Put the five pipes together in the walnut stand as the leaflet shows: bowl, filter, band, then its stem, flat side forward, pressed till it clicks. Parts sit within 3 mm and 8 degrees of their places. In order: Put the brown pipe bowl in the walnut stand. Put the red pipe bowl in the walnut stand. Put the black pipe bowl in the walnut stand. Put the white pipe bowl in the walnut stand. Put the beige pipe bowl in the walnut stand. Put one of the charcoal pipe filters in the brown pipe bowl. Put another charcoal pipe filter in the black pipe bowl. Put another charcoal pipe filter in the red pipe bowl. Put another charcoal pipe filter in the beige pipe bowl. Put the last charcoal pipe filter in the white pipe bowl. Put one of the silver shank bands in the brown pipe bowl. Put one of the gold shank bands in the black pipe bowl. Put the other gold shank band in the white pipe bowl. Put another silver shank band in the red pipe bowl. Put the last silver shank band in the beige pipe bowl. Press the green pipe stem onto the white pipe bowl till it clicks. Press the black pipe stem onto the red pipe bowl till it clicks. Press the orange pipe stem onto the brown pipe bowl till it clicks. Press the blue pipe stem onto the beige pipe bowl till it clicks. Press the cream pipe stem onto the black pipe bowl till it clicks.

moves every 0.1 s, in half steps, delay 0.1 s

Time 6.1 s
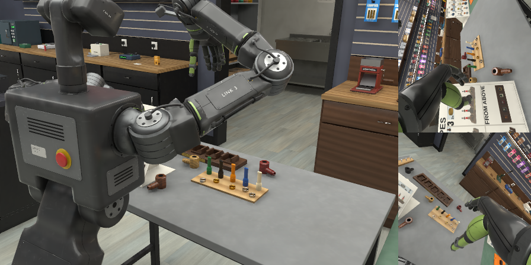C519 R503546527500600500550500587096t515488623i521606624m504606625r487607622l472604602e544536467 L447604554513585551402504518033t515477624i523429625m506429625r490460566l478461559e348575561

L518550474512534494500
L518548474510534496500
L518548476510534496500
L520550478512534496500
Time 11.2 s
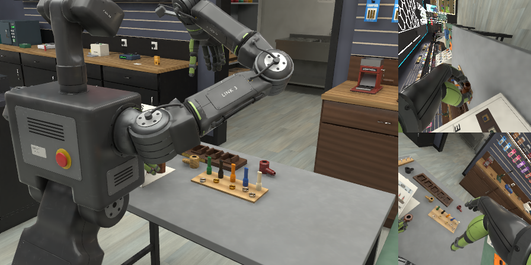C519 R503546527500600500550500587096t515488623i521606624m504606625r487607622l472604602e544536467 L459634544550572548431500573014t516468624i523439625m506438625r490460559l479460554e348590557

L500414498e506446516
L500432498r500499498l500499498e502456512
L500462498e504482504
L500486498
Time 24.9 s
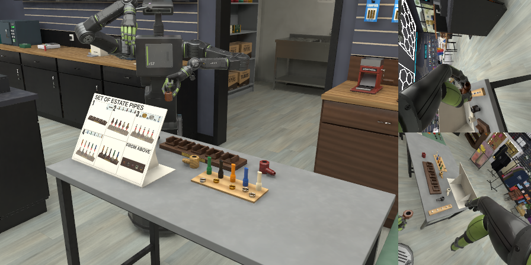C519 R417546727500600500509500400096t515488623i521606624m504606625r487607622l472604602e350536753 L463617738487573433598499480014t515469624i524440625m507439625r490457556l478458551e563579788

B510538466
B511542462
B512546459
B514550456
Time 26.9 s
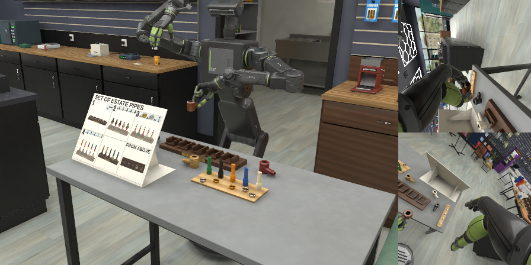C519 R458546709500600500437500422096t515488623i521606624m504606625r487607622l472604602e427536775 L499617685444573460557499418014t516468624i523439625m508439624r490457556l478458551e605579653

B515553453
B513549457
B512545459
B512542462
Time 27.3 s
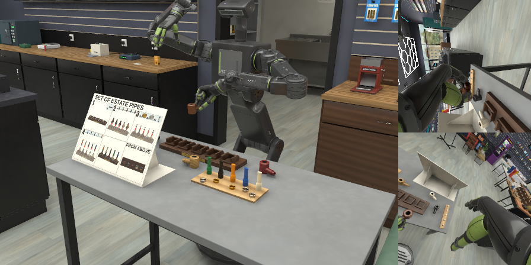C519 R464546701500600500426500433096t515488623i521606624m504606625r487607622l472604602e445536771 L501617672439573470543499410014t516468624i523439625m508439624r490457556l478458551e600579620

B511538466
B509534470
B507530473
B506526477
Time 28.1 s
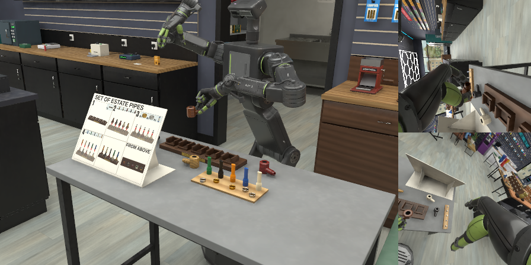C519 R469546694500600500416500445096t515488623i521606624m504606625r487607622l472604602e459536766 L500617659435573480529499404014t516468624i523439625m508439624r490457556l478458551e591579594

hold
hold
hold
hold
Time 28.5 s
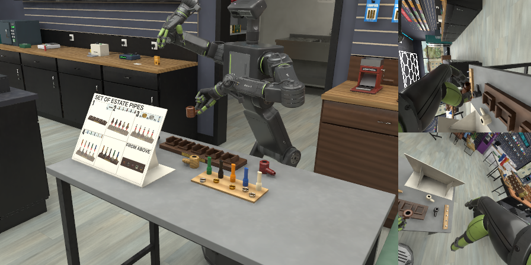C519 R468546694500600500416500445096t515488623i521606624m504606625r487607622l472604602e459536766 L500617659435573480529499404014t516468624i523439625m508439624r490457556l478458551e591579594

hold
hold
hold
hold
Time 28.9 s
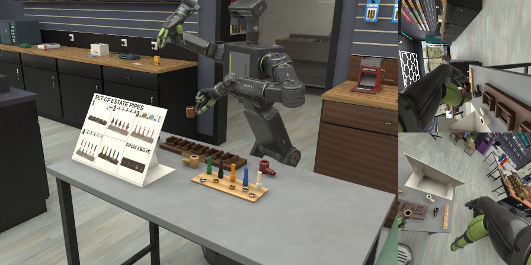C519 R469546694500600500416500445096t515488623i521606624m504606625r487607622l472604602e459536766 L500617659435573480529499404014t516468624i523439625m508439624r490457556l478458551e591579594

L500498502500498498500
L492498500504494492500
L484498496508488482500
L478500494510482476500
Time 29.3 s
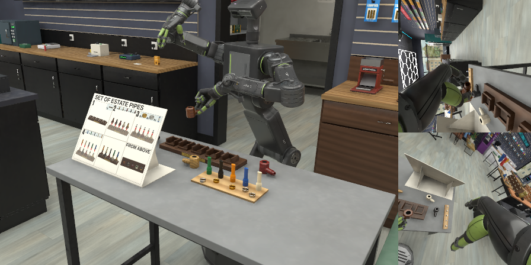C519 R469546694500600500416500445096t515488623i521606624m504606625r487607622l472604602e459536766 L499617659437575479531500405014t516468624i523439625m508439624r490457556l478458551e590579594

L474502494512480474500
L474500494512478472500
L474500492512478472500
L474500492512480472500
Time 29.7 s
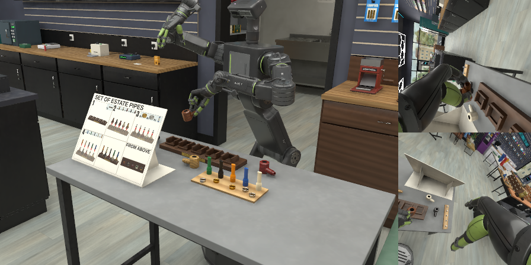C519 R468546694500600500416500445096t515488623i521606624m504606625r487607622l472604602e459536766 L494618657456587479544501410014t516468624i523439625m508439624r490457556l478458551e580578595

L474502492512480472500
L474500492514480472500
L474502490516482472500
L474502490518484474500
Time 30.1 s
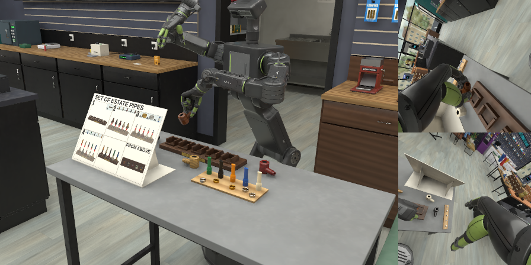C519 R468546694500600500416500445096t515488623i521606624m504606625r487607622l472604602e459536766 L489619655479596484558499418014t516468624i523439625m508439624r490457556l478458551e571577597

L474502490520486474500
L474502488522488474500
L474504488524488474500
L476504488526490476500
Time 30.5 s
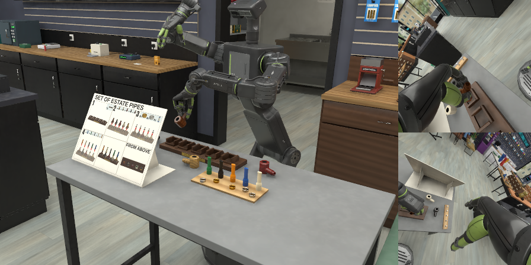C519 R468546694500600500416500445096t515488623i521606624m504606625r487607622l472604602e459536766 L484620653500600499566499425014t516468624i523439625m508439624r490457556l478458551e564578599

L478504488526492478500
L478504488526492478500
L478504488528492478500t502476491i499509497m498515494
L478504490528494480500e466514521
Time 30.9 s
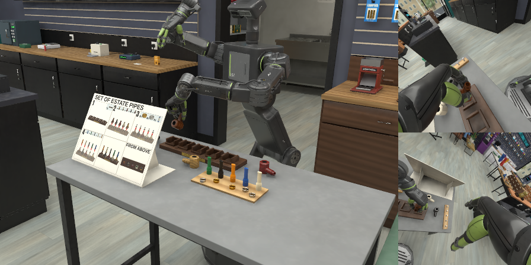C519 R468546694500600500416500445096t515488623i521606624m504606625r487607622l472604602e459536766 L479622650519595523572503430014t516468624i523439625m508439624r490457556l478458551e557583604

L478506490528494480500e466512523
L478508488528492478500t502475490m498515493
L478510488528494478500t502474489i499510496m498515492
L480518490526494480500
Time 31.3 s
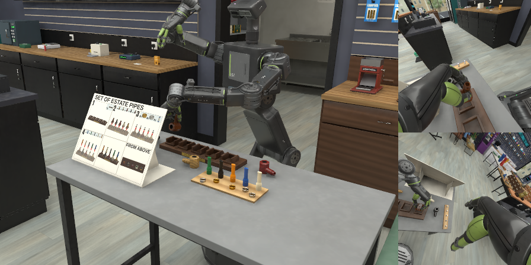C519 R468546694500600500416500445096t515488623i521606624m504606625r487607622l472604602e459536766 L475623649530585542575506434014t516468624i523439625m506439625r490457556l478458551e551585608

L484526492524494482500
L492528496516496490500
L500526500506500496500
L504516500t499477491
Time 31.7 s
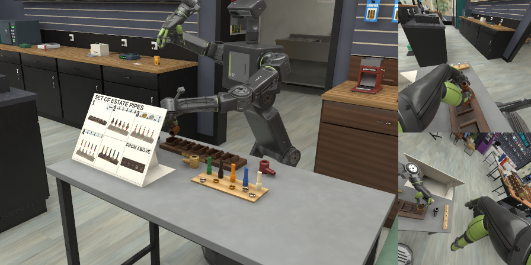C519 R468546694500600500416500445096t515488623i521606624m504606625r487607622l472604602e459536766 L471628647538572558578508438011t517466623i524440625m504439624r490457556l478458551e543590615

hold
hold
L502496502
Lt498477491i498509497
hold
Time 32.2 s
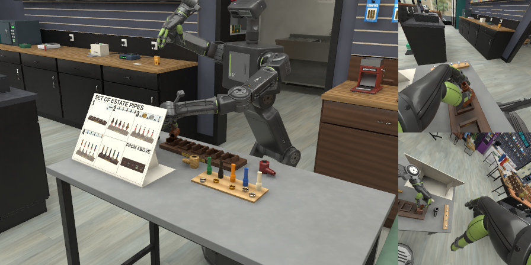C519 R468546694500600500416500445096t515488623i521606624m504606625r487607622l472604602e459536766 L471630647539572558578508438011t517466623i525440625m504439624r490457556l478458551e543590616

hold
hold
hold
Lt497477491
hold
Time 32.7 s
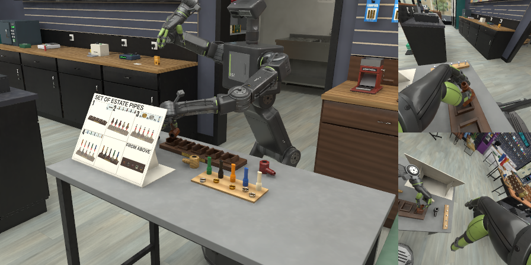C519 R468546694500600500416500445096t515488623i521606624m504606625r487607622l472604602e459536766 L471630647539572558578508438011t517466623i525440625m504439624r490457556l478458551e543590616

hold
hold
hold
hold
Lm502516492
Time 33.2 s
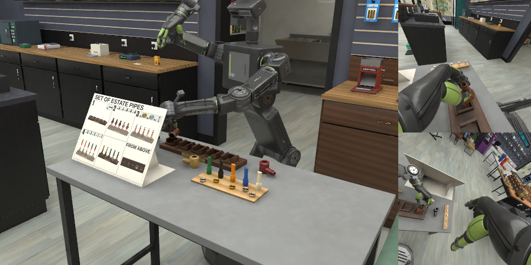C519 R468546694500600500416500445096t515488623i521606624m504606625r487607622l472604602e459536766 L471630647539572558578508438011t516466623i525441625m504438624r490457556l478458551e543590616

hold
hold
L506498500498504504500
L506496500494508510500
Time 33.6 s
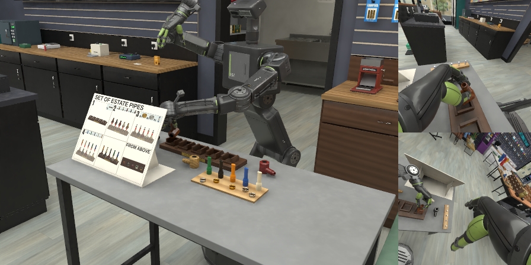C519 R468546694500600500416500445096t515488623i521606624m504606625r487607622l472604602e459536766 L471630647539572558578508438011t515466623i525442625m507438625r490457556l478458551e543590616

L506496502492510514500
L506496502492512514500
L508498502492512512500
L506496502492510512500
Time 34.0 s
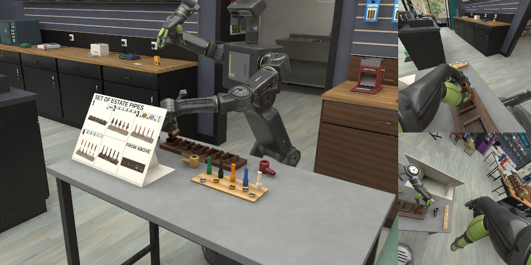C519 R468546694500600500416500445096t515488623i521606624m504606625r487607622l472604602e459536766 L472630647536579550572511431011t514466624i525442625m507438625r490457556l478458551e543590615

L506498500492510512500
L506498500492510512500
L508496502492512512500
L508496500492512512500
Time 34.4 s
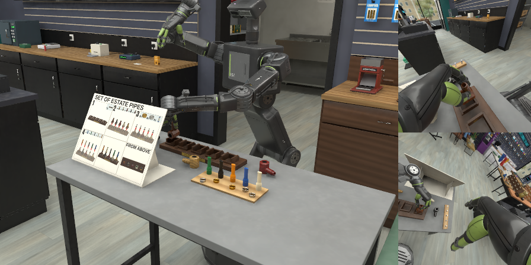C519 R468546694500600500416500445096t515488623i521606624m504606625r487607622l472604602e459536766 L472630647532585542565513425011t514466624i525442625m507438625r490457556l478458551e544589614

L506498502494510512500
L506498502494510512500e502492496
Lt501476490i497507498
hold
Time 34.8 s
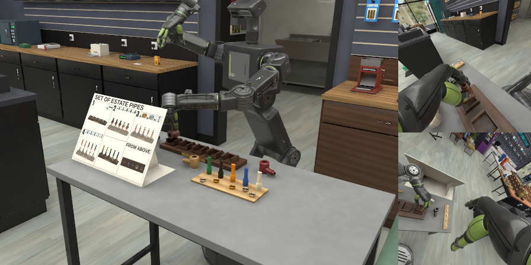C519 R468546694500600500416500445096t515488623i521606624m504606625r487607622l472604602e459536766 L473630647528589535557514419011t514467624i525442625m507438625r490457556l478458551e545588613

hold
hold
hold
hold
L502496500496494500500
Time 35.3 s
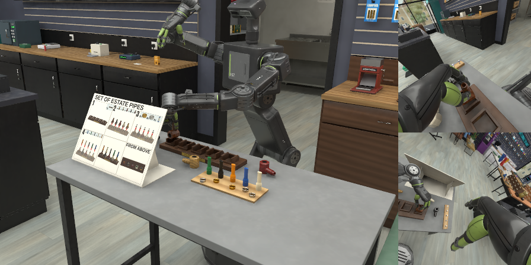C519 R468546694500600500416500445096t515488623i521606624m504606625r487607622l472604602e459536766 L473630647528589535558514419012t514467624i524441625m507438625r490457556l478458551e545588613

L500496500494490500500t502477491m499516493
L500498500492488500500
L502498500492488500500
L502498500496492500500
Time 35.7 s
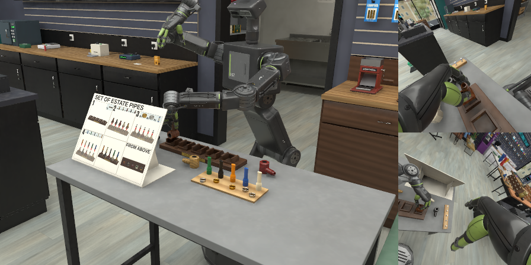C519 R468546694500600500416500445096t515488623i521606624m504606625r487607622l472604602e459536766 L473630646526591533564509424012t514467624i524441625m507438625r490457556l478458551e548587610

L502502500
L502510500
L502514502
L502512502
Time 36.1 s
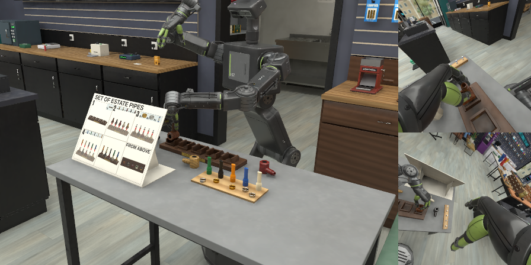C519 R468546694500600500416500445096t515488623i521606624m504606625r487607622l472604602e459536766 L473633646525591533565509425012t514467624i524441625m507438625r490457556l478458551e548588611

L504508502
hold
hold
Lt502478491i498507497
L502498502
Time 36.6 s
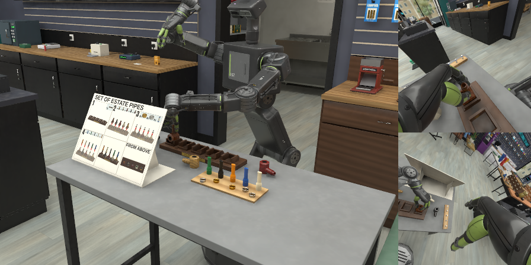C519 R468546694500600500416500445096t515488623i521606624m504606625r487607622l472604602e459536766 L473634646525591533565509425012t514467624i524441625m507438625r490457556l478458551e549589611

hold
hold
Lt502476490i498509497m499516492
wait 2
L502498502500502502500
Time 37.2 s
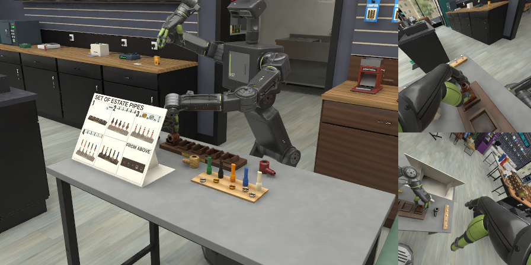C519 R468546694500600500416500445096t515488623i521606624m504606625r487607622l472604602e459536766 L473634647525591533565509425012t515467624i523440625m507438625r490457556l478458551e549589611

L504502502
L504506502502502502500
L504508502
L504510502
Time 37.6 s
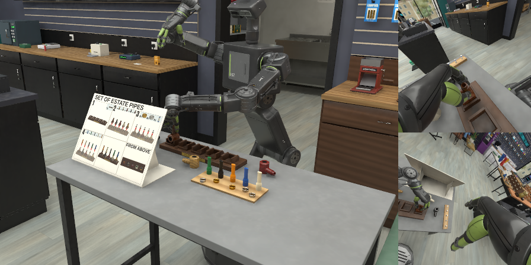C519 R468546694500600500416500445096t515488623i521606624m504606625r487607622l472604602e459536766 L473635647525591533564510424012t515467624i523440625m507438625r490457556l478458551e549590611

L502510502
L502508502
L502504502
hold
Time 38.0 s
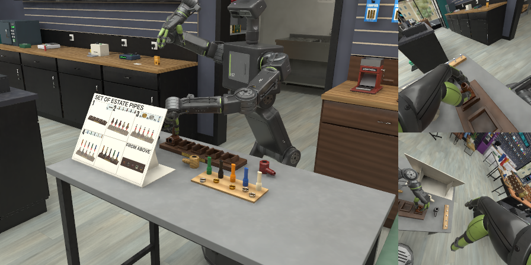C519 R468546694500600500416500445096t515488623i521606624m504606625r487607622l472604602e459536766 L473637647525591533564511424012t515467624i523440625m507438625r490457556l478458551e549591612

hold
L502500500
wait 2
Lt501487496i499505499m499509497
Lt499500500i500501500m500501500
Lt500502500i500498500m500498500
Lt500504500i500496500m501496500
Lt500505500i500493500m500494500r500501502l500501501
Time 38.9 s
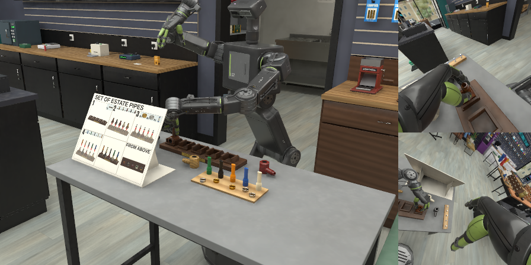C519 R468546694500600500416500445096t515488623i521606624m504606625r487607622l472604602e459536766 L473638647525591533564511424016t515469624i524438626m507437625r490457556l478458551e548591612

Lt500506500i500493499m500494500r501503503l501503503
Lt500503500i500496499m499498500r500501505l501502505
Li500499500r500501504
Lr500499505
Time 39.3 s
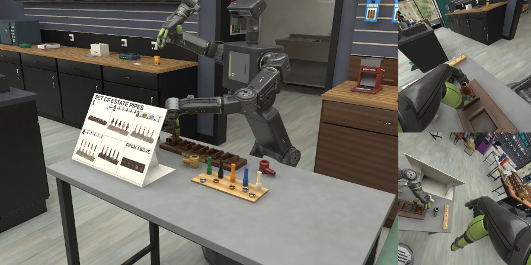C519 R468546694500600500416500445096t515488623i521606624m504606625r487607622l472604602e459536766 L473638647525591533564510424028t515474624i524432625m506431625r490459560l479461555e549591612

Lr500501505l500499503
hold
Lr500501503l500500502
Ll500500501
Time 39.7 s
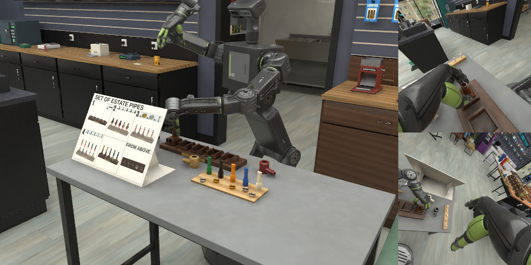C519 R468546694500600500416500445096t515488623i521606624m504606625r487607622l472604602e459536766 L473638647525591533564510424027t515474624i524432625m506432625r490460565l478460558e549591612

L502482502t500503500i500497500m500497500
L504454502l501500501
L506432498500496496500e500466486
L510426494500488492500e508462480
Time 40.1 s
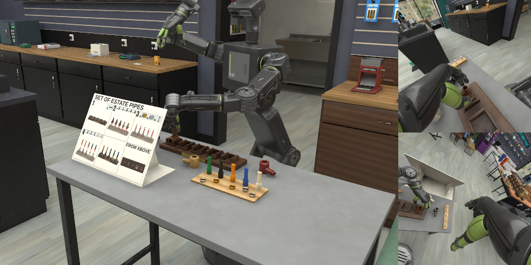C519 R468546694500600500416500445096t515488623i521606624m504606625r487607622l472604602e459536766 L473630647525591533565510425032t515477624i524429625m506429625r490460566l479460559e549587610

L516440488500482486500l500501501e516470480
L522468484502476480500e522480480
L524488480502472478500
L524500480502470478500
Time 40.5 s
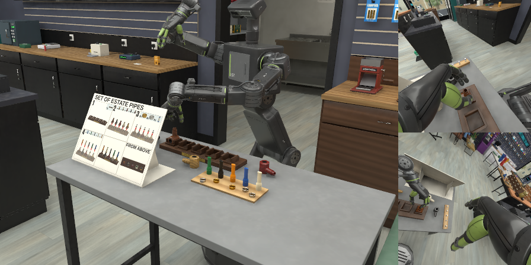C519 R468546694500600500416500445096t515488623i521606624m504606625r487607622l472604602e459536766 L477622644530587538576502435032t515477624i524429625m506429625r490460566l479461560e553583606

L524502480502470476500
L526504480502470476500
L526502480502472478500
L526502480500472478500
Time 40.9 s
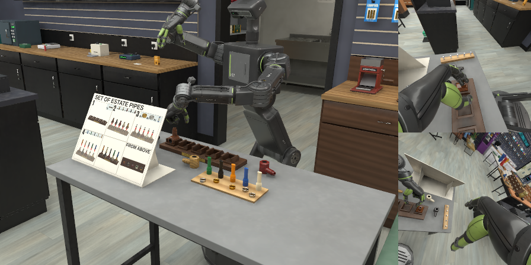C519 R468546694500600500416500445096t515488623i521606624m504606625r487607622l472604602e459536766 L482622640535581547588489454032t515477624i524429625m506429625r490460566l479461560e560582602

L524504480500472478500
L524504480502470478500
L526504482502470476500
L526504482502472476500
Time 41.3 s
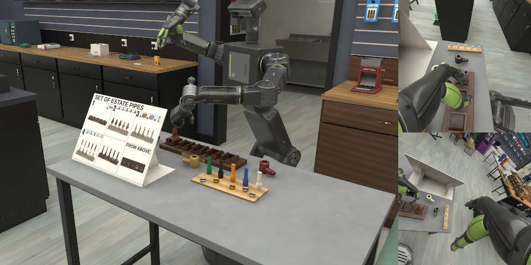C519 R469546694500600500416500445096t515488623i521606624m504606625r487607622l472604602e459536766 L488623636537574556593473474032t515477624i524429625m506429625r490460566l479461560e566580599

L526502482500472478500
L526502480500472478500
L526504480502472478500e524482490
L526504480502470476500e522484492
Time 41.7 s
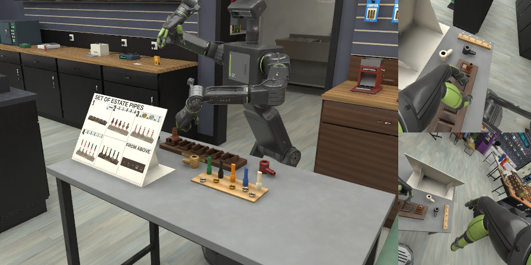C519 R469546694500600500416500445096t515488623i521606624m504606625r487607622l472604602e459536766 L493624632536567565590457493032t515477624i524429625m506429625r490460566l479461560e573579597

L526502480500470478500
L526504482500472478500
L526504482502472476500
L526502482502472476500
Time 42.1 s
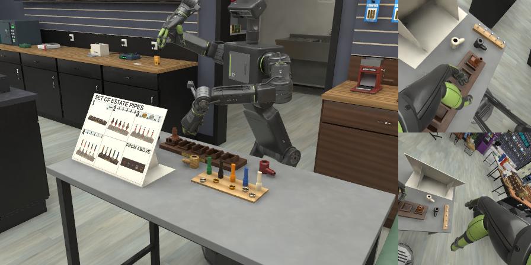C519 R469546694500600500416500445096t515488623i521606624m504606625r487607622l472604602e459536766 L498625627532560574581442512032t515477624i524429625m506429625r490460566l479461560e579576595

L526502482502472478500
L528502482500470478500
L526502482500472478500
L526502482502472478500
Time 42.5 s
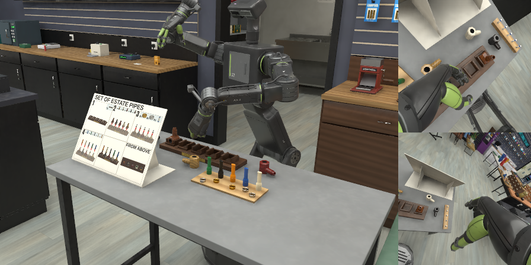C519 R469546694500600500416500445096t515488623i521606624m504606625r487607622l472604602e459536766 L504626623524554581565429528032t515477624i524429625m506429625r490460566l479461560e584574594

L526504482502472476500
L528504482500472476500
L526502482500470478500
L526502482502470478500
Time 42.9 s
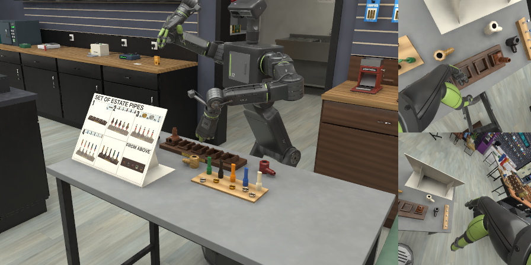C519 R469546694500600500416500445096t515488623i521606624m504606625r487607622l472604602e459536766 L509627619514549586544419539032t515477624i524429625m506429625r490460566l479461560e589573593

L528502484502472476500
L528502484500472476500e512486498
L528502484500472478500
L528500482502472478500
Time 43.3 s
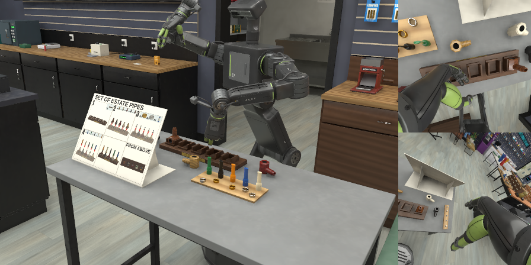C519 R469546694500600500416500445096t515488623i521606624m504606625r487607622l472604602e459537766 L515628615502546589517412545032t515477624i524429625m506429625r490460566l479461560e595570593

L528500482502472476500
L530502483500472476500
L530504483500472476500
L530502483500470476500
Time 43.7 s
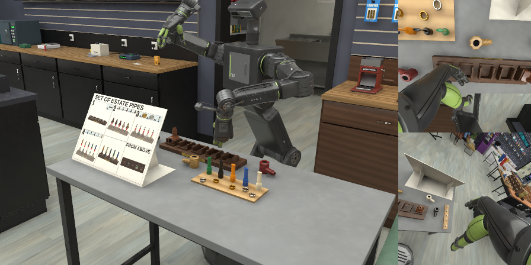C519 R469546694500600500416500445096t515488623i521606624m504606625r487607622l472604602e459536766 L521628611492546589494411545032t515477624i524429625m506429625r490460566l479461560e598570593

L530500483500472478500
L532502481500474478500
L526502484500478482500
L512498496500490490500
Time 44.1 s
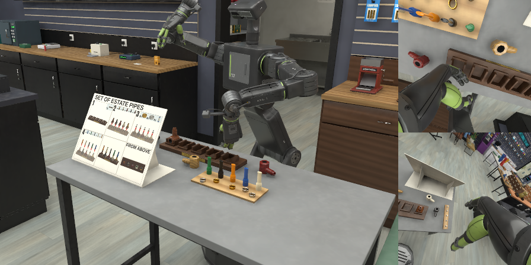C519 R469546694500600500416500445096t515488623i521606624m504606625r487607622l472604602e459537766 L527630606481547586470414541032t515477624i524429625m506429625r490460566l479461560e602569593

hold
L498498504
hold
L508498498500494494500
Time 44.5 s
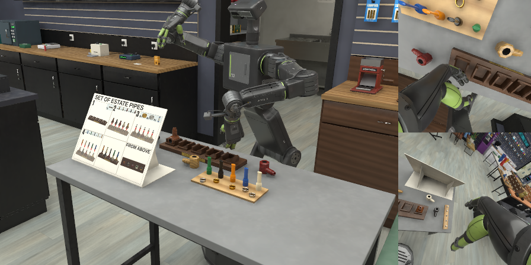C519 R469546694500600500416500445096t515488623i521606624m504606625r487607622l472604602e459537766 L527630606480548586466415540032t515477624i524429625m506429625r490460566l479461560e602569593

L522500488500482486500
L532502481500474478500
L536502479500472476500
L536500479500472476500
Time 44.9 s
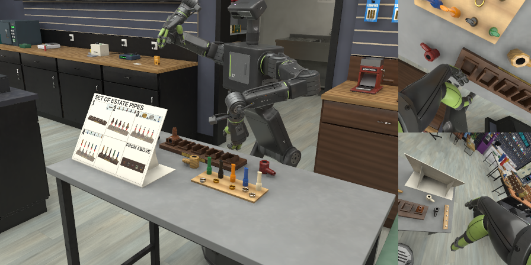C519 R469546694500600500416500445096t515488623i521606624m504606625r487607622l472604602e459537766 L532630602474550583451420534032t515477624i524429625m506429625r490460566l479461560e604569594

L536500479500472474500
L536502481500474474500
L534502481498474474500
L534502481498472476500e506490500
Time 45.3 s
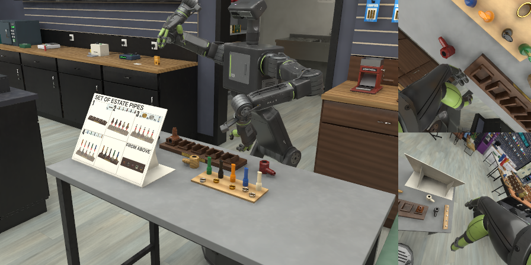C519 R469546694500600500416500445096t515488623i521606624m504606625r487607622l472604602e459537766 L541631596467557576429433519032t515477624i524429625m506429625r490460566l479461560e607568594

L534502479500472476500e502490500
L534500479500472476500e502498500
L534502481500474476500
L536500481500474474500
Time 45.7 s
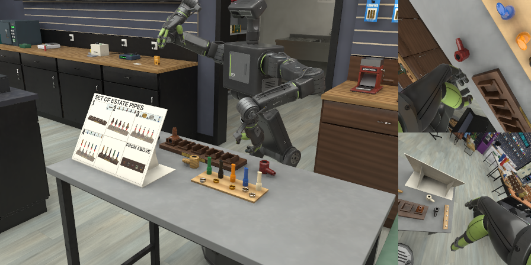C519 R469546694500600500416500445096t515488623i521606624m504606625r487607622l472604602e459536766 L547632592463562569417445504032t515477624i524429625m506429625r490460566l479461560e608567594

L534500481500472474500
L534502479498472476500
L534502479498474476500
L534500481500474474500
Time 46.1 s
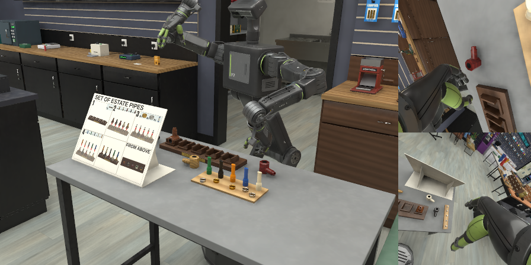C519 R469546694500600500416500445096t515488623i521606624m504606625r487607622l472604602e459536766 L555633586462569561409462486032t515477624i524429625m506429625r490460566l479461560e609567595

L534500481500472474500
L532502481500472476500
L532502479500472476500
L532502481498474476500
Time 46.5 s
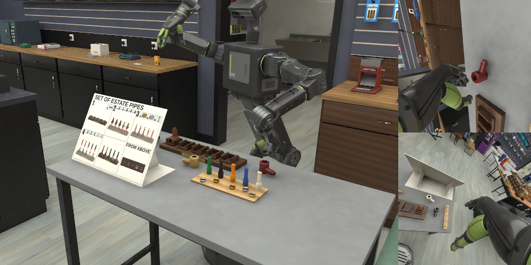C519 R469546694500600500416500445096t515488623i521606624m504606625r487607622l472604602e459536766 L562634581463576554408480466032t515477624i524429625m506429625r490460566l479461560e609568595

L534506481498472474500
L532518481500474476500
L528534482500476480500
L520538488500484484500
